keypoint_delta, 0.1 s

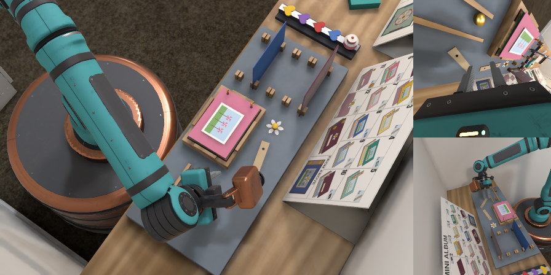R -34 1048 308, 36 80 48, -14 -46 88, 36. Base. Camera 1140, -5 93 37, 100 5 0

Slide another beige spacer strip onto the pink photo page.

R492498503516501462510521469 B500500500
